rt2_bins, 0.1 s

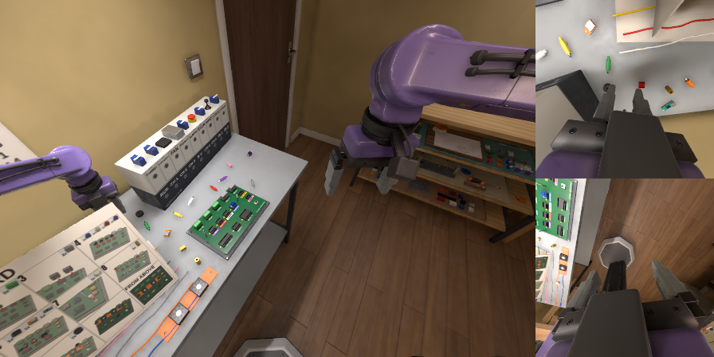R 382 -186 1241, 0 0 -100, 0 -100 0, 94. L 523 468 983, -3 -2 -100, -58 81 0, 34. Base. Camera 129 -3 1545, 68 -3 -74, -5 -100 0

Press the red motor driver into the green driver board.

0 128 128 128 128 128 128 0 126 139 115 130 127 136 164 128 128 128
